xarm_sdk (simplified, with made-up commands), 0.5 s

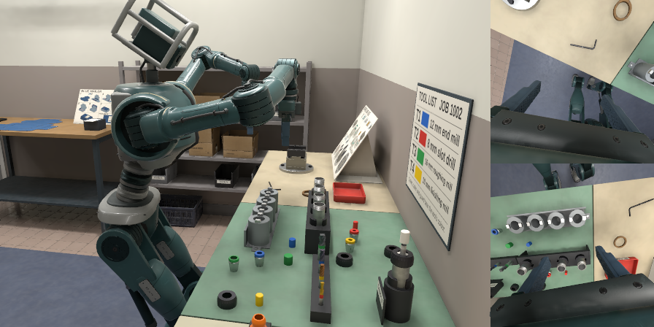R 439 -71 257, 0 0 -100, 8 100 0, 82. L 341 239 231, 0 0 -100, 0 -100 0, 110. Base. Camera 286 -1251 512, 2 96 -27, 100 -3 0
right.set_servo_cartesian([438.7, -71.5, 256.8, 180.0, -0.1, 175.2])
right.set_gripper_position(636)
left.set_servo_cartesian([340.8, 239.4, 230.9, -180.0, -0.1, 0.1])
left.set_gripper_position(850)
base.move(0.0, 0.0, 0.0)

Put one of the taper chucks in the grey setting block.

right.set_servo_cartesian([526.6, -70.4, 195.0, 179.8, 0.1, 161.8])
right.set_gripper_position(381)
left.set_servo_cartesian([341.0, 239.5, 230.8, -180.0, 0.0, 0.1])
base.move(-0.1, 0.0, 0.0)
